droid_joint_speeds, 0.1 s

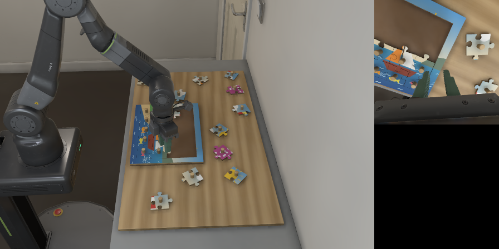R joints -2 35 99 1 45 -25, 492 -46 94, 0 1 -100, 45 -89 -1, 27. Torso joints 506. Base. Camera 521 -913 975, 4 74 -67, 100 -6 -1

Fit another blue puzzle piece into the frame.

[0.67, 0.06, -0.07, 0.00, 0.01, -0.67, 0.75, 0.000, 0.000, 0.000, 0.00]
